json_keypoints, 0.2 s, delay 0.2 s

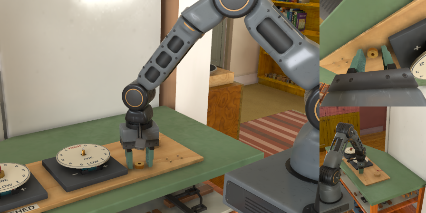R 426 260 29, 0 0 -100, 38 93 -1, 42. Base. Camera -388 815 523, 75 -57 -33, -60 -80 2
{"arm": {"points": [426.4, 261.0, 149.2, 414.2, 231.6, 29.4, 437.7, 289.4, 29.1]}, "base": [0.0, 0.0, 0.000]}

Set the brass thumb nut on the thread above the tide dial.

{"arm": {"points": [425.4, 260.4, 145.6, 415.1, 234.4, 25.6, 436.4, 286.6, 25.7]}}
